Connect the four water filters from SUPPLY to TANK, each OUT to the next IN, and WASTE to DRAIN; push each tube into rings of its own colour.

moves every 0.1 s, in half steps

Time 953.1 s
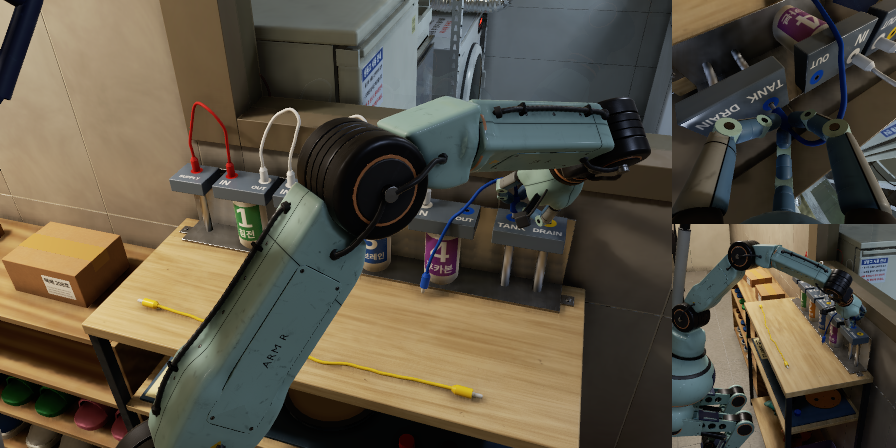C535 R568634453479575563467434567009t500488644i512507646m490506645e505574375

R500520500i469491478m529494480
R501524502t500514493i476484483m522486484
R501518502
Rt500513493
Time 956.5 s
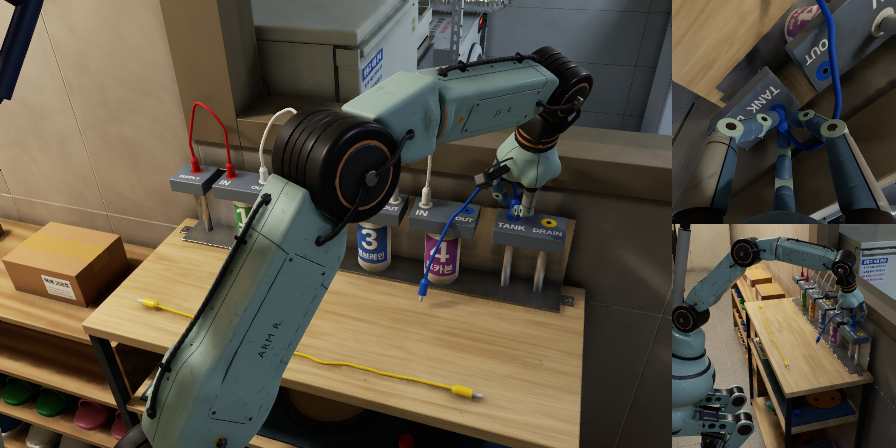C535 R568636454500594534499466594012t500485647i512506647m489506646e498574380

Rt500511495i488494493m510494494
Rt500511495i487493493m511494493
R500502500t500512495i486492492m512493493
Rt500513494i485491491m513493492
R501504502i484491491m514492492
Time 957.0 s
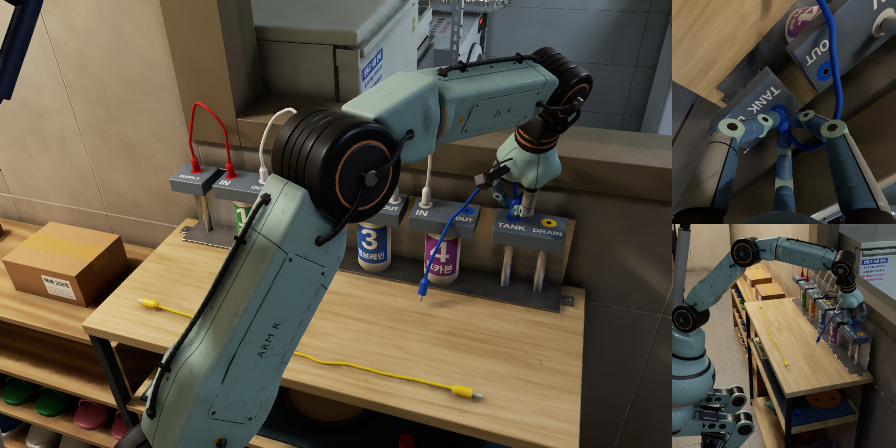C535 R568637454500594534499466594011t500486647i511507647m489507646e498574380

R499506503t500514493i483490490m515491491
Ri482489489m516490490
Rt500515492i481489488m517490489
Rt500516492i481488487m518489488
Rt500517491i480488486m519489487
R501506502i479487486m520488487
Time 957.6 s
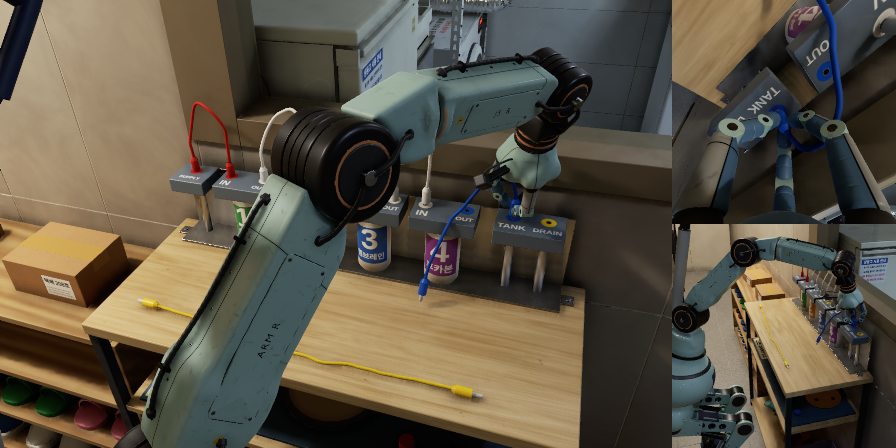C535 R568637454500594534499466594010t500487646i511507646m489507646e498574380

R501512502t500518490i478487484m521488485
R499518503t500519490i477486484m522487485
R500524504t500519490i476485483m522486484
R500530504t500519489i475484482m523486483
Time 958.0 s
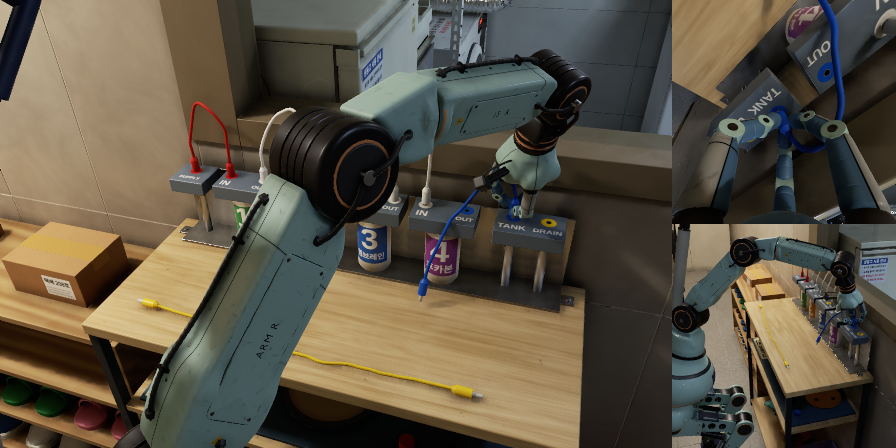C535 R567637454501594535499465594009t500488646i510508646m489507646e498573380

R501536506t500520489i475484481m524485482
R501540506t500520488i474483480m525484481
R501546506i473482479m526483480
R502550508t500520488i473481478m527482480
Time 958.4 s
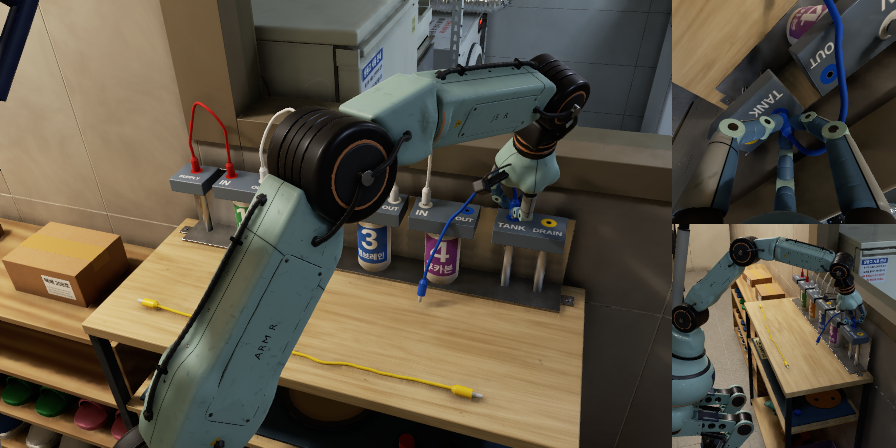C535 R567638454501594535498465594009t500491643i510510646m489509645e498573380

Ri472479477m528481478
Rt500519490i471478476
Rt500519490i470478475m529480477
Rt500519489i469477474m530479476
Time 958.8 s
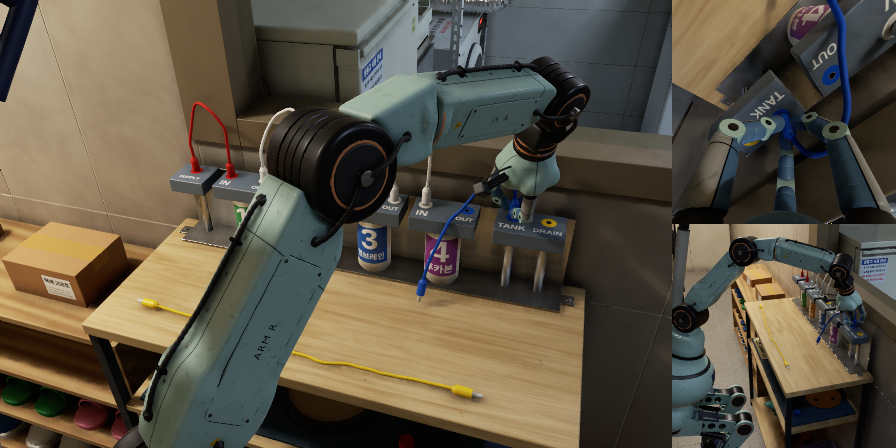C535 R567639454501593536498464593009t500492642i510511646m489510645e498573380

R501544511t500520488i469477473m530479475
R501546511i468476472m531478474
R501548511t500521487i467476470m532478472
R502550512
R502548512t500522486i466475468m533477470
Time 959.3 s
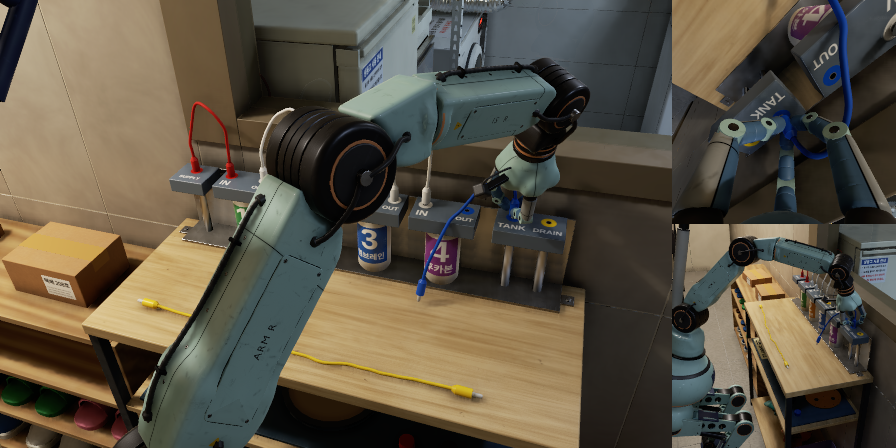C535 R567639453501593536498464593008t500493641i510511646m489510645e498573380

Ri465474467m534476469
hold
R502542512t500523485i464473465m535475467
R501520511
R500500509t500524484i463473463m536475465
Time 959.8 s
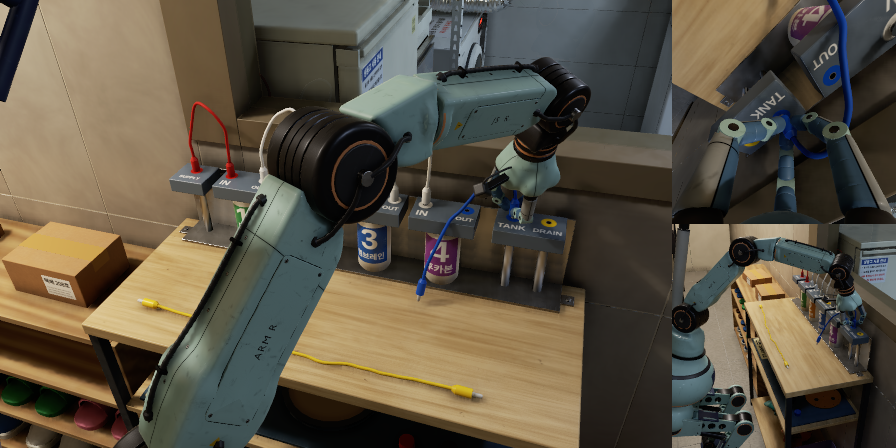C535 R568639453501594535498465594008t500493642i510511646m489510645e498573380

R500498509
hold
hold
R499500507
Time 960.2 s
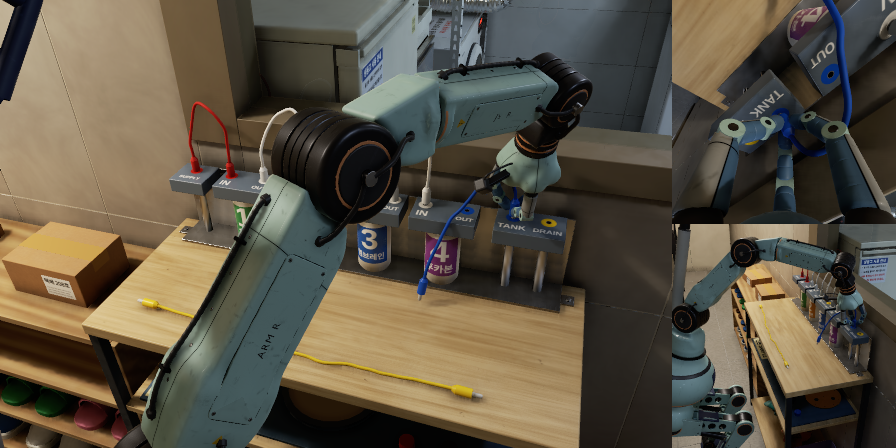C535 R568638454500594534499466594008t500491643i510509646m489508646e498574380

R499496507t500522486i467478470m532480472
R499494507t500507496i484487488m516489489
R499492507t500492502i503498498m498500499
R500486504t500489503i508502500m493503501
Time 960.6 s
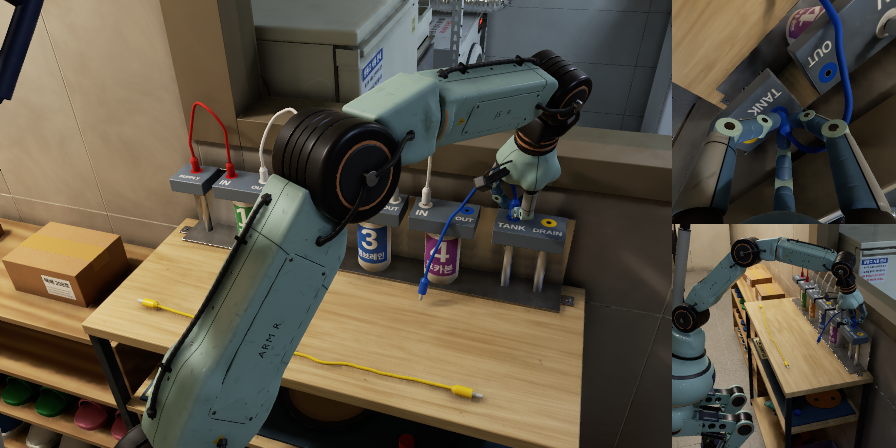C535 R567637454500594534499466594013t500485645i513507646m488507646e498574381

R499480503500502500500t500490503i508504500m492505501
R499480503496508500500t500493502i507505501
R499484503491512500500t500498500i506504500m498502500
R499486503489512501500t500501500i505504501
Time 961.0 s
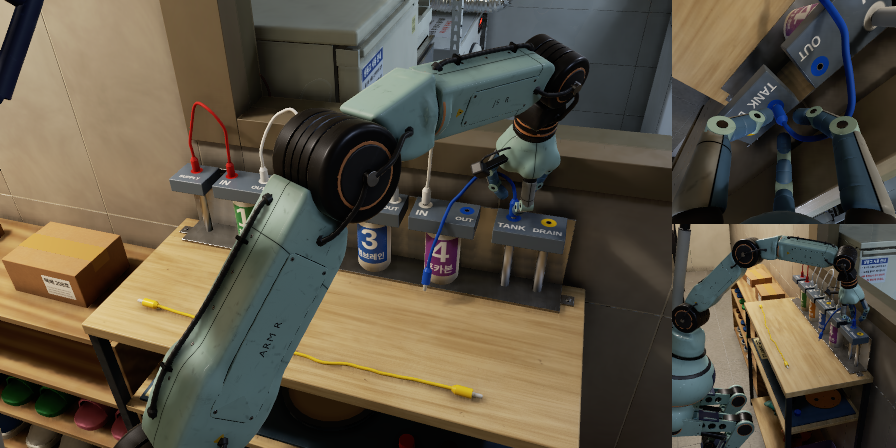C535 R568633455502596530505470595028t500477647i519510646m481511647e499574381

R499488503491510500500m501500500
R499494503496508500500t500501500i502503501
R498496501496504502500
Ri500502501
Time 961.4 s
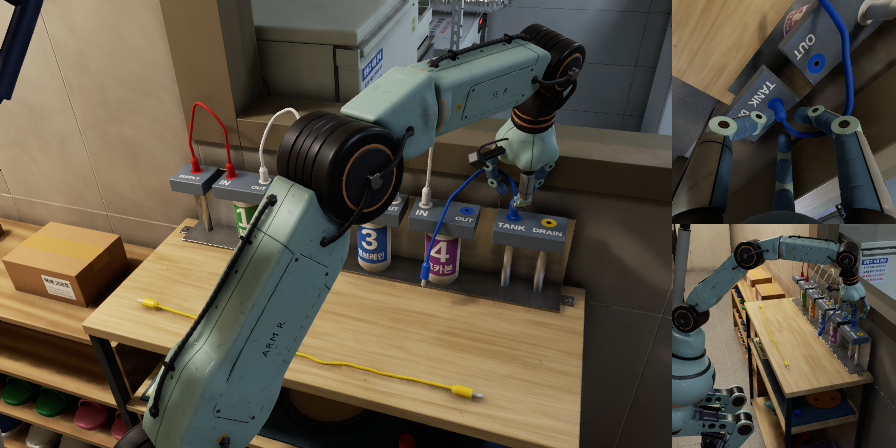C535 R567632455502597526509474596028t500479647i520511646m482511647e499576383

hold
hold
Ri499502500
hold
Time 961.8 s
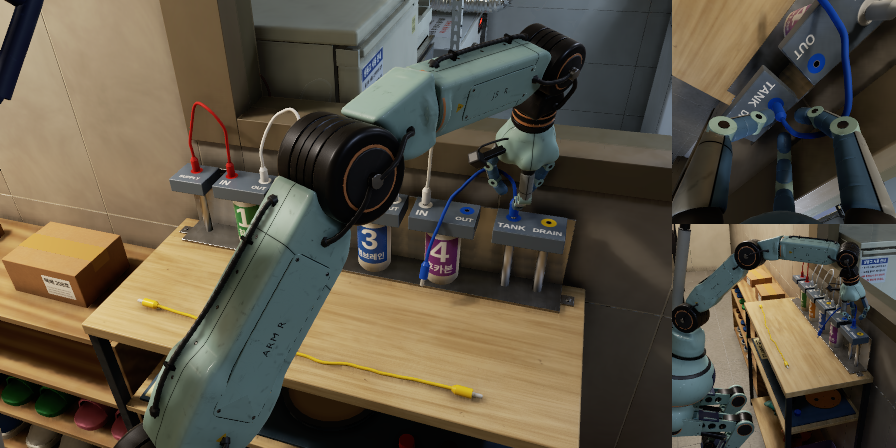C535 R567632455502597526509474596027t500479647i519511647m482511647e500576383

hold
hold
R500514500i499501500
R500528500
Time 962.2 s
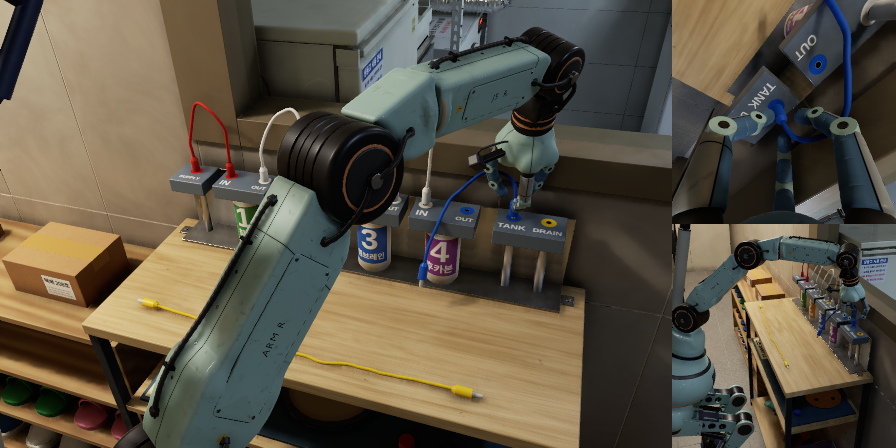C535 R567633455502597526509474596027t500479647i519512647m482511647e499576383

R500526500501502497500i499500500
R502516499
R502508499500500500500
Ri500499500
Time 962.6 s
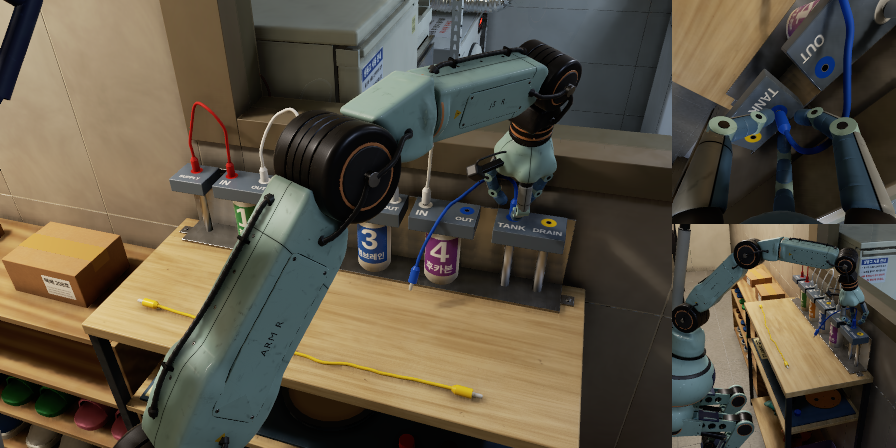C535 R568637455503597526509474596027t500479647i518512647m482511647e499576383

hold
hold
Rt500506500i494496500m504497500
Ri491495500
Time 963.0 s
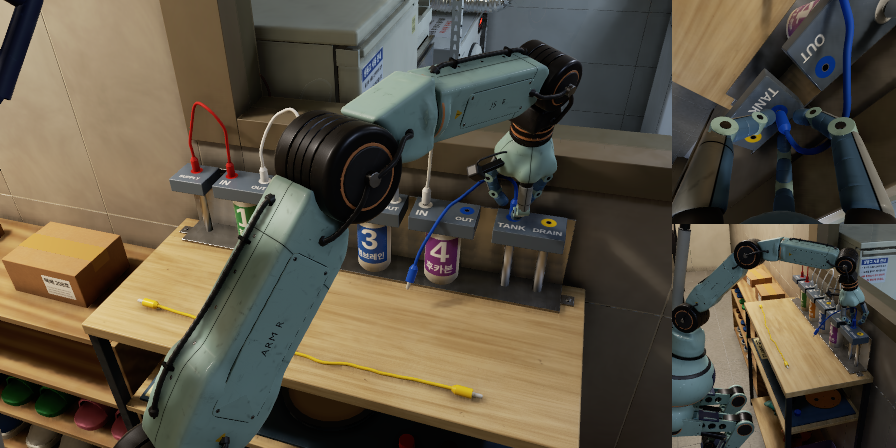C535 R568637455503597526509474596021t500482647i516509647m483510647e499576383

R500502500t500506500i495497500m504497500
Rt500506500i495497500m505497500
Rt500500499m505497500
Rt500510495i487493493m511494494
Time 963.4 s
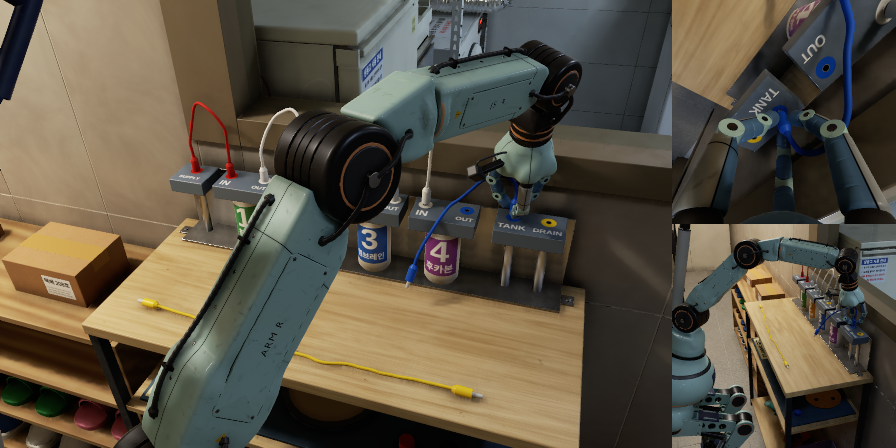C535 R568637454503597526509474596013t500485647i512507648m488507647e499576383

Rt500524487i472484479m526485481
Rt500528484i467481473m530483475
Rt500523487i472484479m526485480
Rt500523486i471483477m527484479
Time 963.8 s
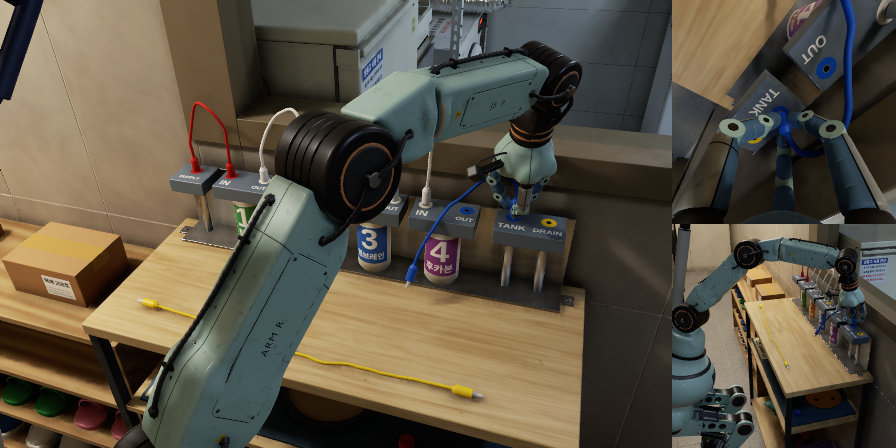C535 R568637454503597526509474596009t500487646i510506647m489506646e499576383

Rt500524485i471483476m528484477
hold
R499500503t500523486i471483477m527484479
R499502503i472483478
R501504502
Rt500522487m526485480
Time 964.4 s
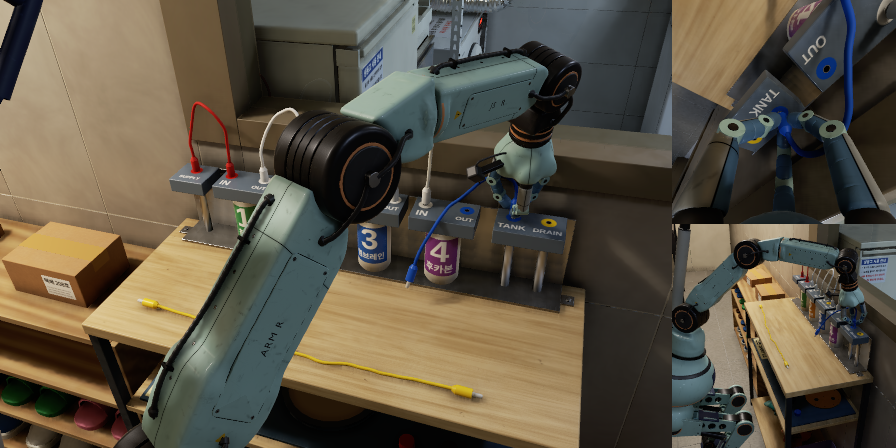C535 R567637454503597526509474596009t500488646i510506647m489506646e499576383

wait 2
R501510502i473484479
R502518504
R502524504
R502530504t500522487i472483478
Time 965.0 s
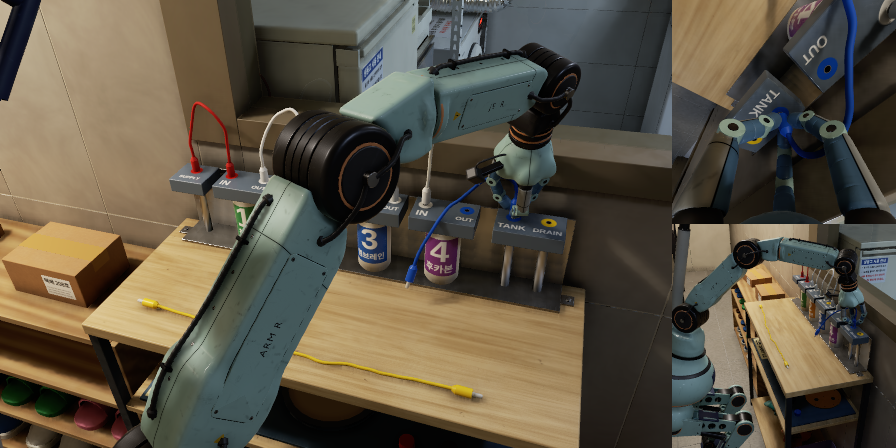C535 R567638454503596526509473596009t500488646i510507647m489507646e499575383

R502534504t500523486i471482476m528483478
R503540505t500524485i469481474m529482476
R503544505t500525484i468479472m531481474
R501548506t500527482i466478468m533479470
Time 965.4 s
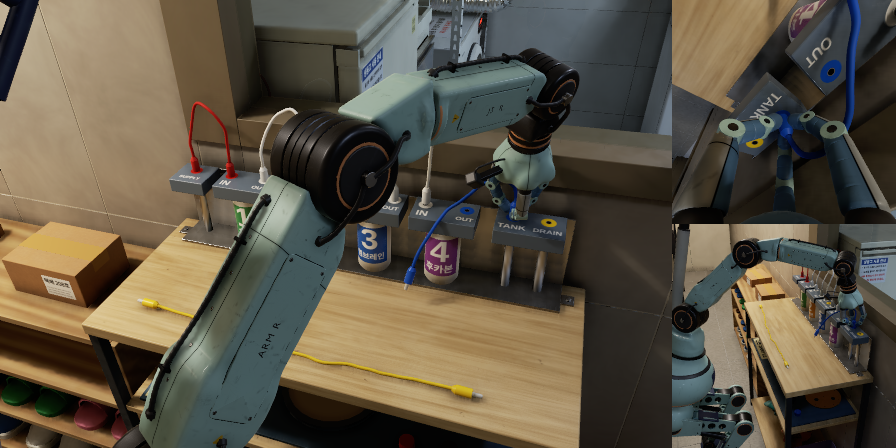C535 R567640454504596527509473596008t500489645i510508646m489508645e498575383

R502542508t500529480i463477465m536478467
Rt500530479i463476463m536477465
hold
Rm537477465
R502538508
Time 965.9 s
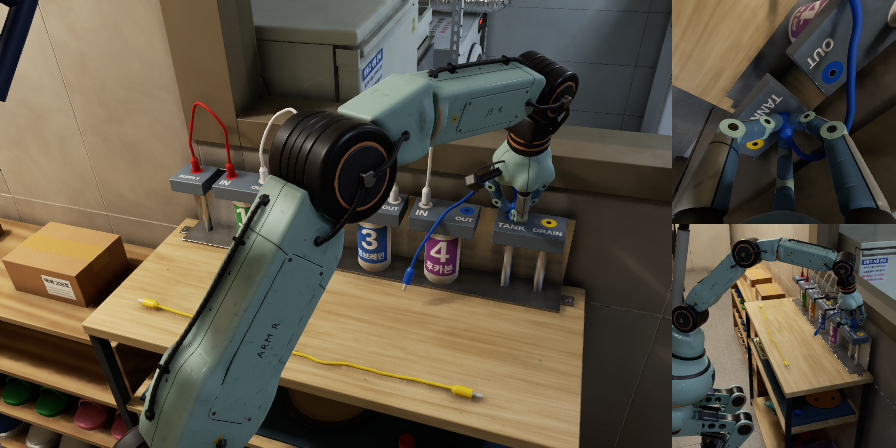C535 R567640454504596527509473596008t500490644i509508646m489508645e498575382

R502522508
R502506508
R501496506
R503490505
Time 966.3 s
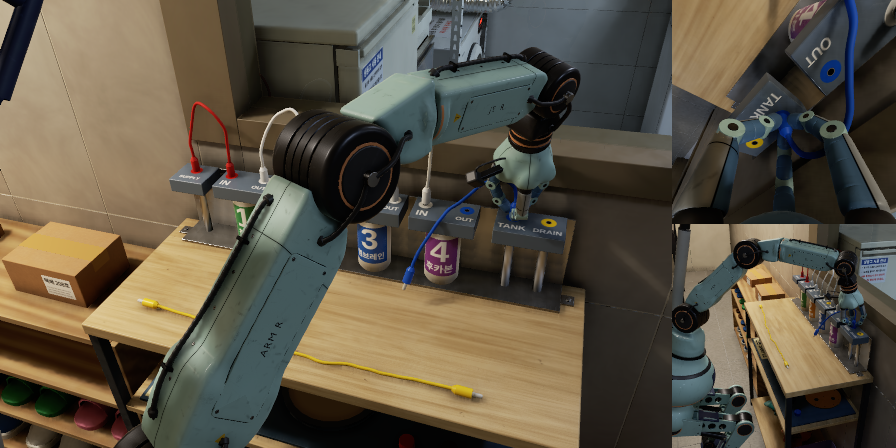C535 R567639454503597526509474596008t500489645i510507646m489507646e499575383

R502490504
Ri463478464m536479466
Rt500530480i464478466m535480468
hold
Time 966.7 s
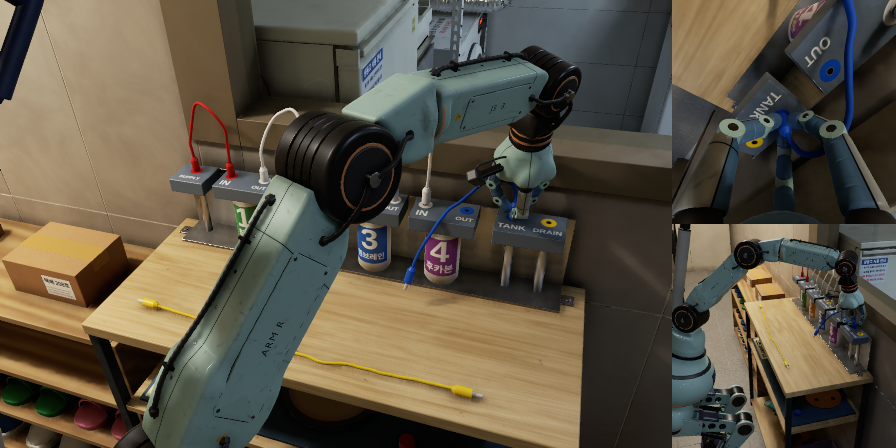C535 R567639454502597525509475596008t500488646i510506646m489506646e499576383

R500492504t500528481i465479468m534480470
R500496504t500520488i474484479m525485480
R502500504t500503496i494496493m507496494
Rt500490501i509505500m492505501
Rt500488501i511506500m490506501
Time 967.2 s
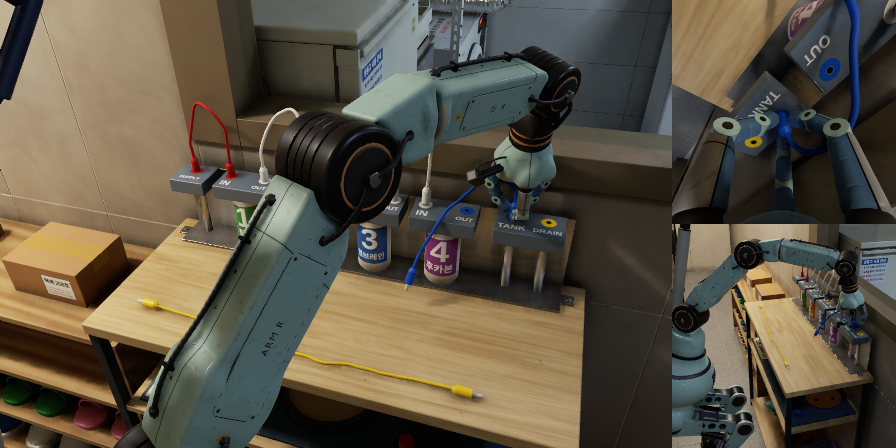C535 R568639455503597526509474596017t500482646i514507645m486508645e499576383

R500494500t500489502i511507502m489507502
R497492499t500495501i510506502m495503501
R495484496t500499500i507505501
R493476488t500501500
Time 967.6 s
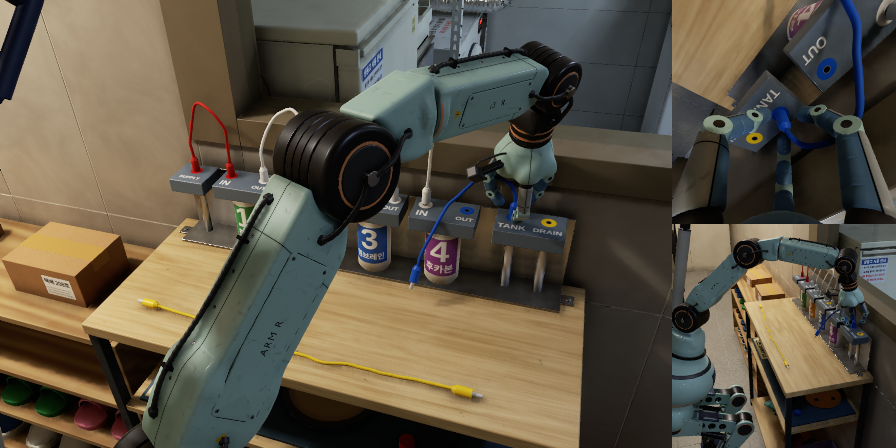C535 R567637454503597526509474596035t500475647i523513647m479512647e498575382

R488468468500502500500
R479468448502504499500
R470482425504506498500i500501500
R463504413504508500500i497499500
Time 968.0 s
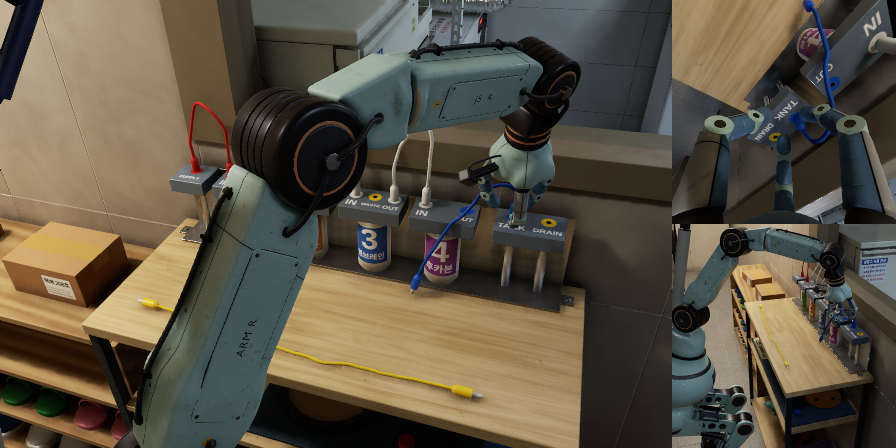C535 R562632440505596528513471595036t500476647i525515647m479512647e490566375

R445524425509512500500i496498500
R427538448511514499500i497498500
R414550473510516497500i498498500
R416556499508516498500
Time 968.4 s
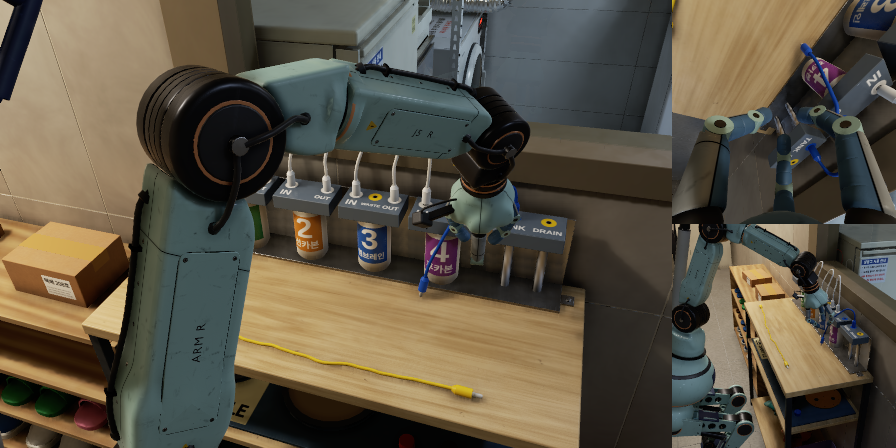C535 R546641431510593535522463590033t500476647i521512647m479512647e473555364

R421560512509514500500
R430560517509512500500
R457556518506510499500
R486548516504506500500
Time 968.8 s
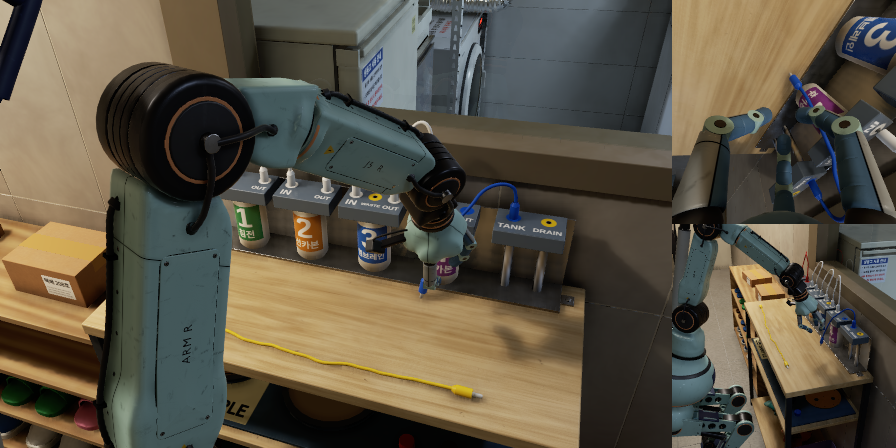C535 R534652434514591539529458586033t500476647i521512647m479512647e467553361

R499532512
R501516506
hold
hold
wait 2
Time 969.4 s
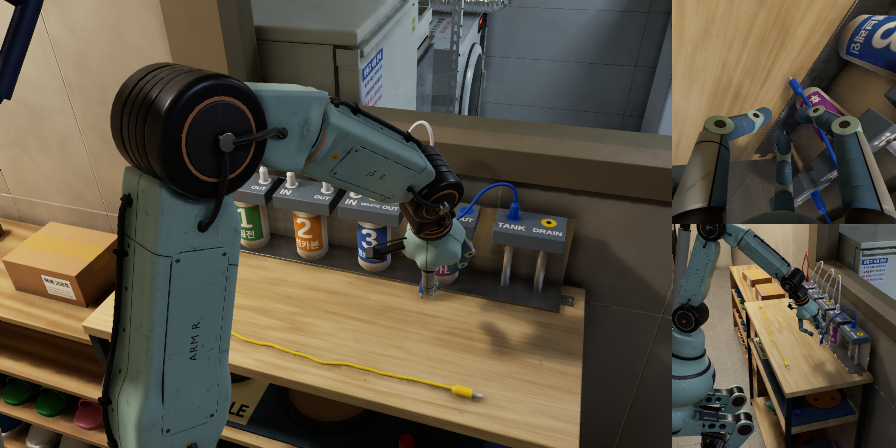C535 R534657436514591540530458585033t500476647i521512647m479512647e469554363

hold
R497510508497500506500
R494522519493500513500
R491532530490500519500
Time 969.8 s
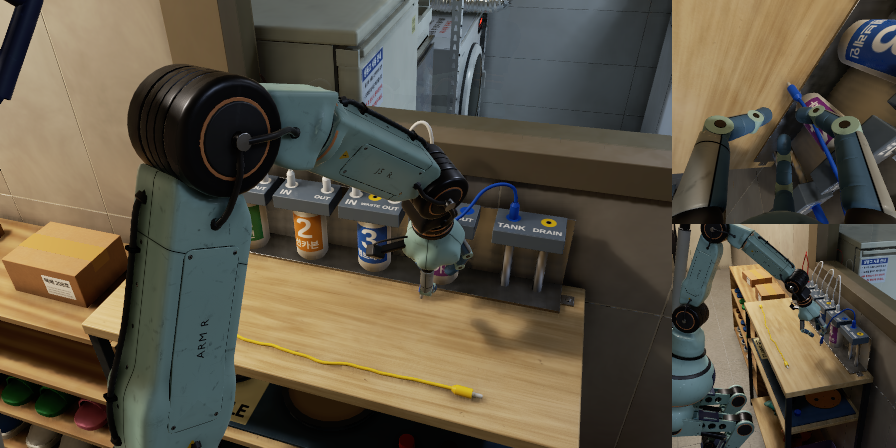C535 R533659438510592538532461586033t500476647i521512647m479512647e471556365

R489538535489500522500
R492544536490498519500
R494544532494498514500
R498536526497500508500
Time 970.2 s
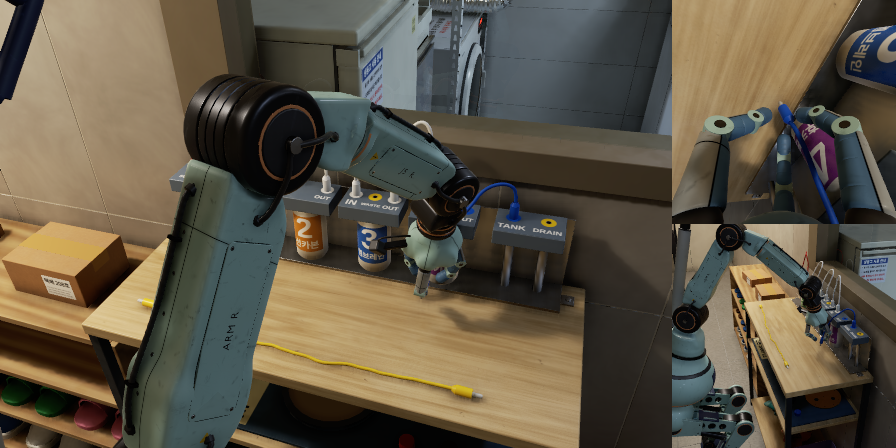C535 R531669446496595530536473589033t500476647i521512647m479512647e480562375

R501528520
R502518512
R501508506
R499502503
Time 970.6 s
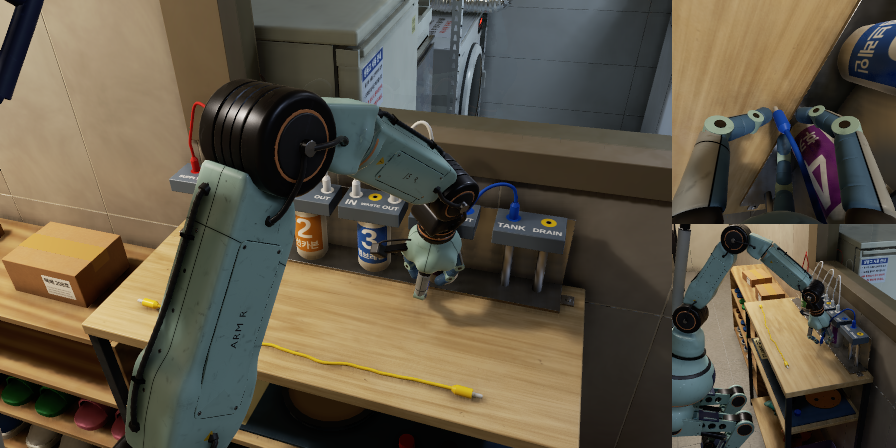C535 R531672448496595530537474589033t500476647i521512647m479512647e483564378

hold
hold
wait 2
Rt500512500i490494500m510494500
Rt500505498i494496497m507496497
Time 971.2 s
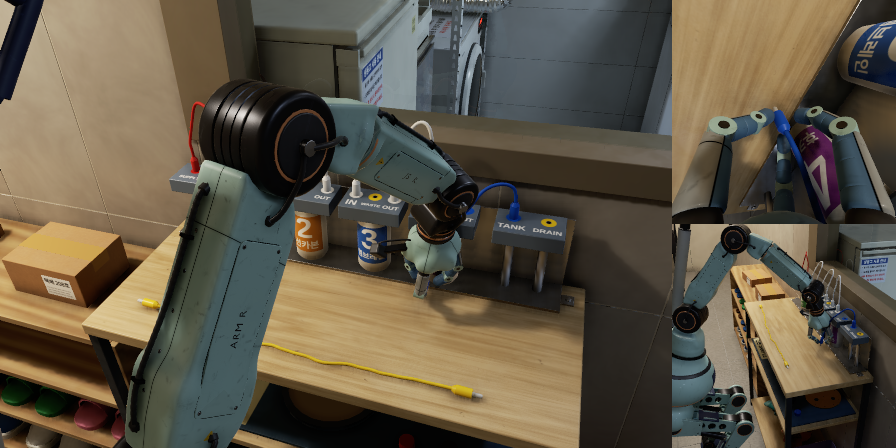C535 R531672448496595530537473589022t500482647i517509647m483510647e483564378

Rt500504499i496498499m504498499
Rt500502499i498499499m502499499
Rt500509497i490495496m510494496
R502498499t500502501i498499501m502499501
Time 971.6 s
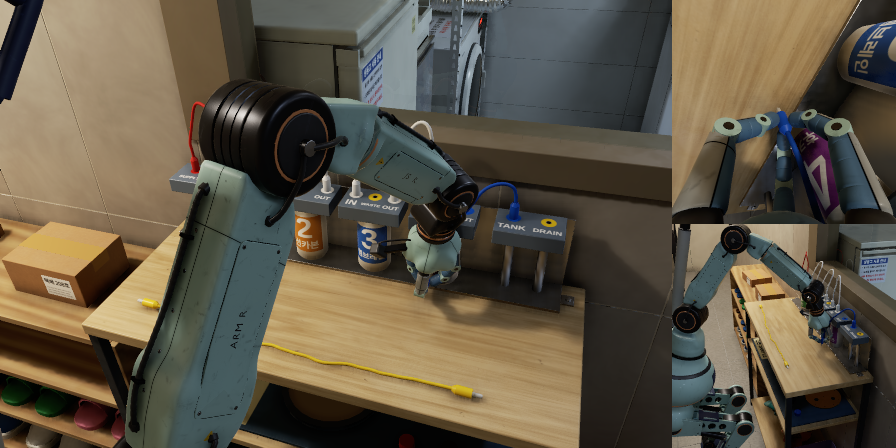C535 R531672448496595530537473589013t500485645i513507645m487507645e483564378

Rt500498501i502501501m498501501
R500496500t500505497i493496496m507496496
R499488498t500513493i483490489m516491489
R497480495t500517491i479488486m521488486
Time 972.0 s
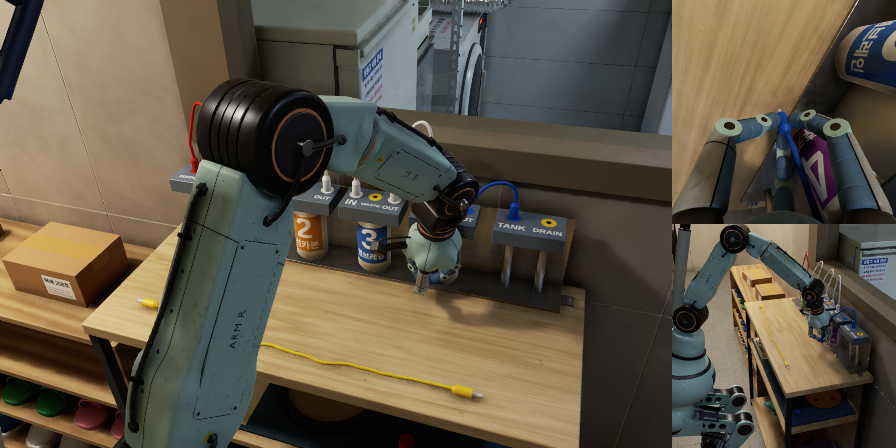C535 R531670448496595530537473589010t500487645i511506645m489506644e482564377

R497482495t500515492
R498490496m519490488
hold
hold
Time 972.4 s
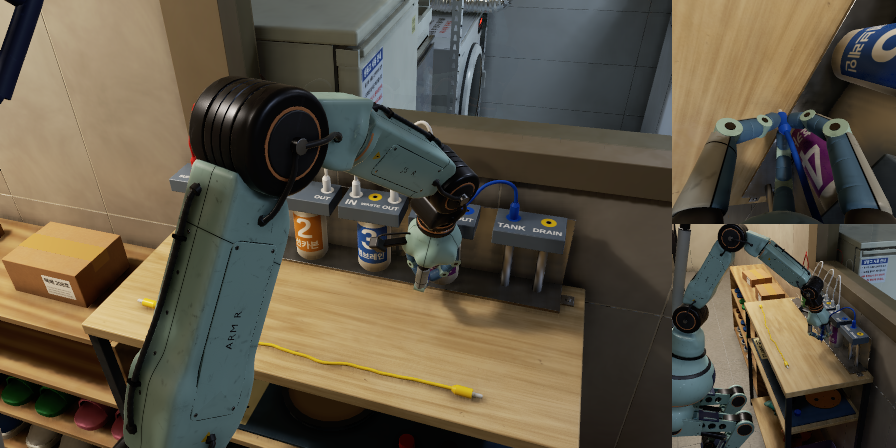C535 R531668447496595530537473589009t500487645i511506645m489506644e481563376

R503476492498500496500
R503448485496498493500
R507422478494498489500
R511408478493500490500
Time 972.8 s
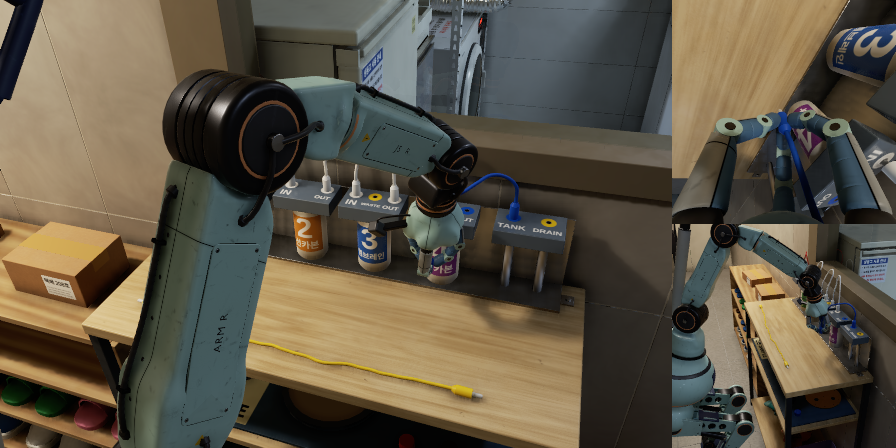C535 R532655444501596527534474590009t500487645i511506645m489506644e477559372

R519400485493500490500
R529400496495500491500
R538406512495500496500
R543416530496500497500
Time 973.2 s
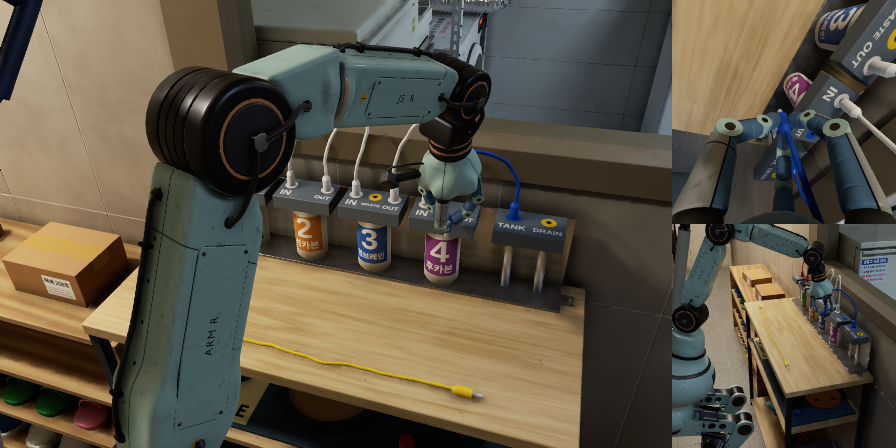C535 R539634444506597524533476591009t500487645i511506645m489506644e474557368

R546450553498500496500
R545482569
R534504565
R525514552
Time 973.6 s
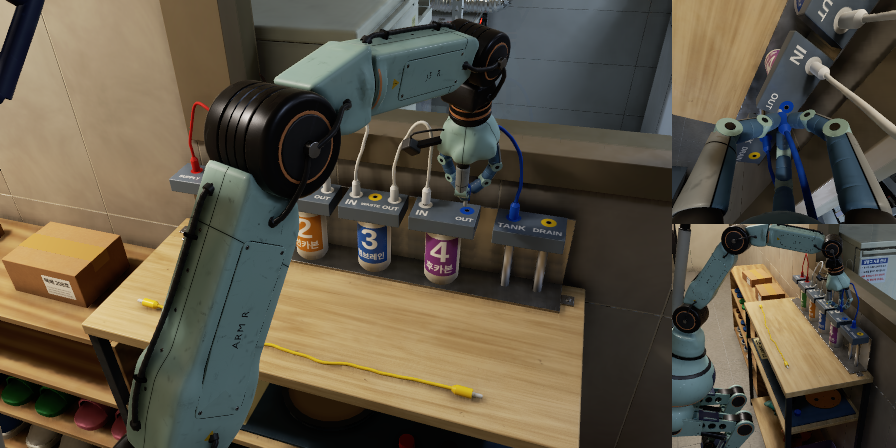C535 R547630456507597523533476591009t500487645i511506645m489506644e484565378

R514512531
R506508515
hold
hold
R500502500
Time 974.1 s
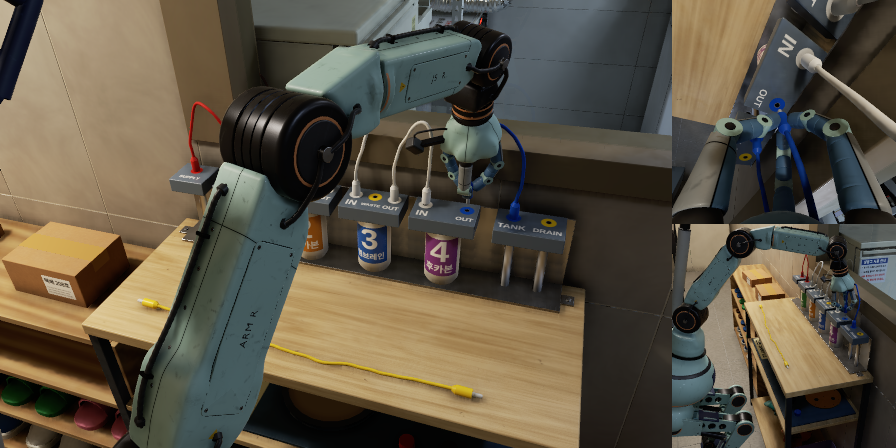C535 R549632461507597523533476591009t500487645i511506645m489506644e486568381

hold
hold
hold
R500506500498500501500m518491489
R500514500496500500500
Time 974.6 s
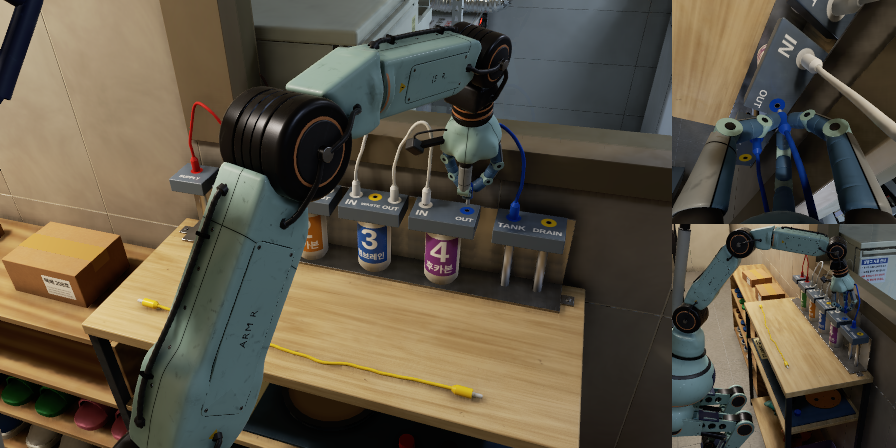C535 R549632461507597523533476591009t500487645i511506645m489506644e487568382

R500516500
R500514500
R502514499
R500514500
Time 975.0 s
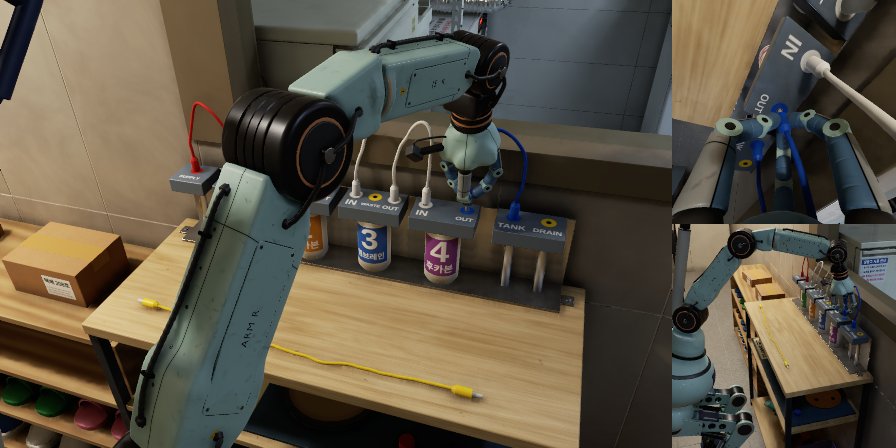C535 R549635461507597521532477592009t500487645i511506645m489506644e487569382

R500508500
hold
hold
R503514501t500523485i471484477m527485479
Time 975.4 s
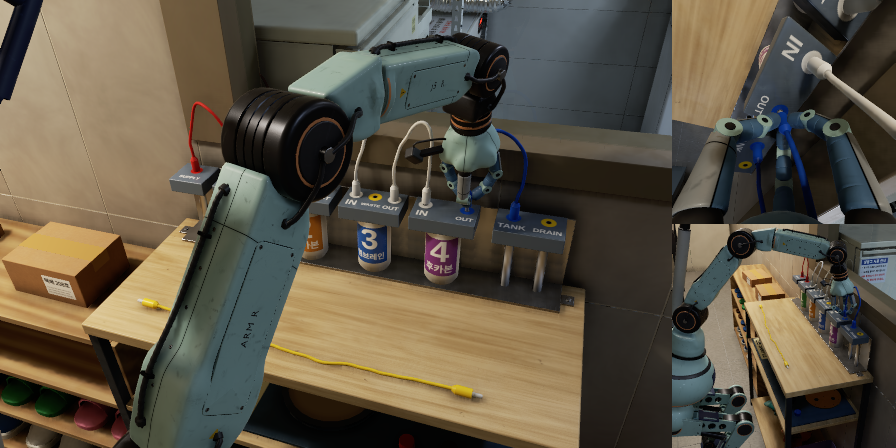C535 R549636460507597522532477592009t500487645i511506644m489506644e487569382

R501520502t500527481i467481470m532483472
R501526502t500527481i466481469
R501526502m532482471
R501530502i466480468
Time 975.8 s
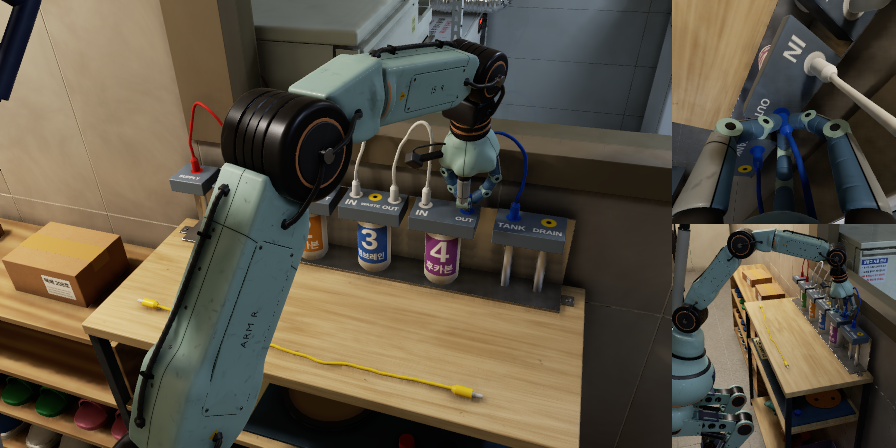C535 R549638460508597522532477592008t500489643i511507644m490507644e487569382

R501536502i467480469m532481470
R501542502
R501540502
R502540504
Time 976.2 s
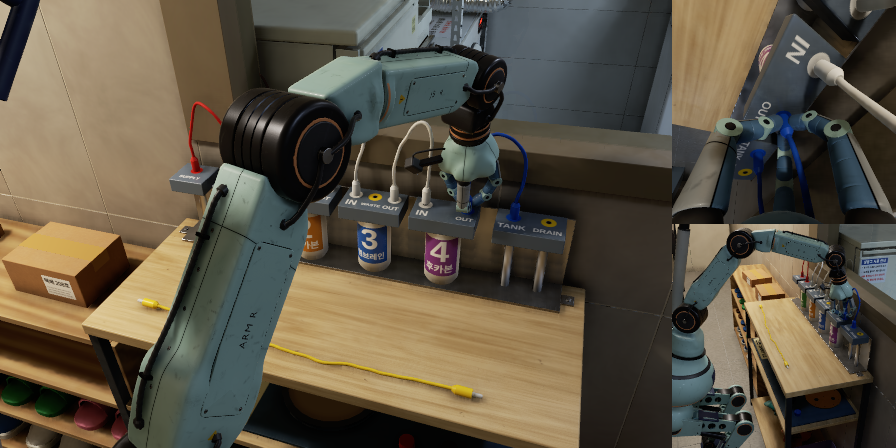C535 R549640460508597523532476592008t500490642i510508643m490507643e487568382

hold
hold
R502520504
R502506504
R502498504
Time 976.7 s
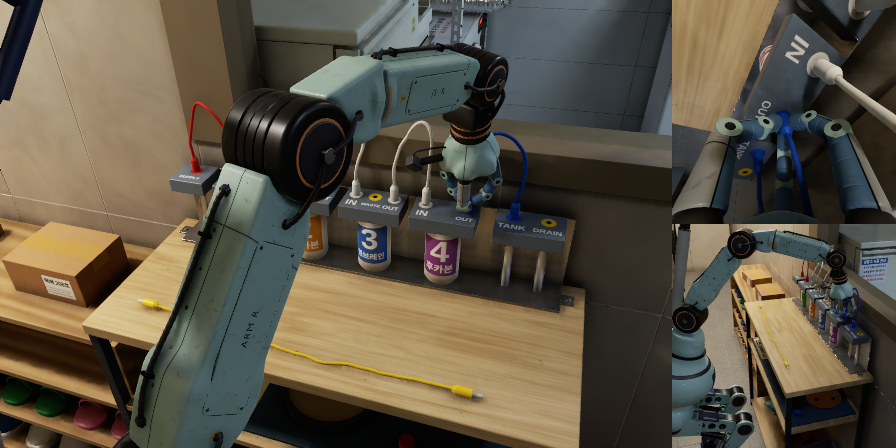C535 R549639460507597522532477592008t500489643i510507643m489506643e487569382

R501492502
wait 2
R501496502t500520487i474484479m526485480
R501500502t500507497i490494495m510494495
Rt500499500i501500500m499500500
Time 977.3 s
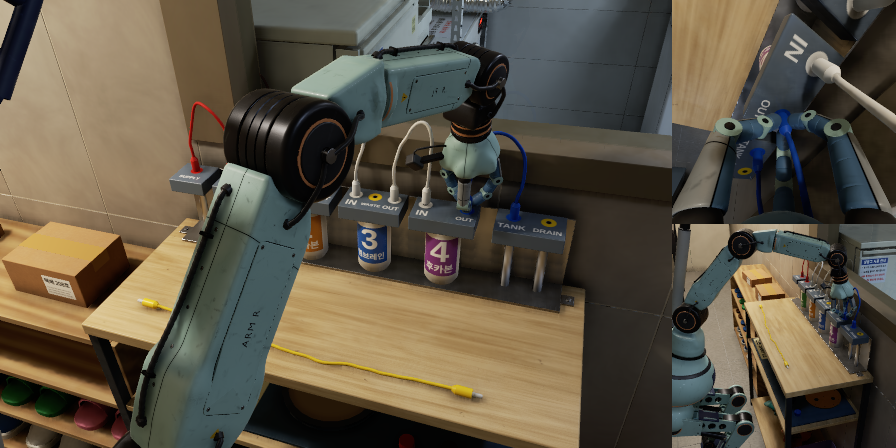C535 R549639460507597521532477592010t500487644i511507644m489506644e487569383

R500500500t500498500i501501500m499501500
R500498500
R498492501
R494484497
